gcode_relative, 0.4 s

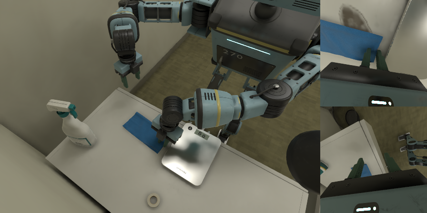R 470 -370 915, 0 0 -100, -99 17 0, 60. L 604 -119 815, 16 -7 -98, 8 100 -5, 17. Camera 879 51 1528, -48 -32 -82, -55 84 -1

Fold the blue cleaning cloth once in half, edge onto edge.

T2 G91 G1 X-0.1 Y-4.1 Z0.5 A0.1 B-0.1 C0.0 S8.8
